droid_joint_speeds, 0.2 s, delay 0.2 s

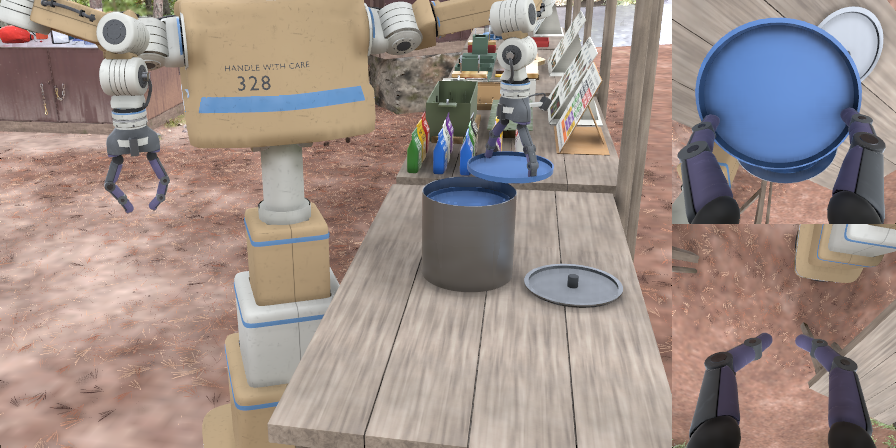R joints 123 45 -122 119 -72 16 65, 344 -314 251, 0 0 -100, -8 100 0, 27, tips 0 -22 146, 0 21 146. L joints 138 74 -136 122 -84 10 -36, 277 452 234, 0 0 -100, 98 18 0, 126, tips 0 75 144, 0 -84 141. Torso joints 584. Base. Camera 1743 -243 722, -91 19 -36, 22 98 -3

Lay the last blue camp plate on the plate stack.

[0.00, 0.00, 0.00, 0.01, 0.00, 0.00, 0.00, 0.79, 0.000, 0.000, 0.000, 0.000, 0.000, 0.000, 0.00, 0.01, 0.00, 0.01, 0.00, 0.00, 0.00, 0.00, 0.000, 0.000, 0.000, 0.000, 0.000, 0.000, 0.000, 0.000, -0.001, 0.00]
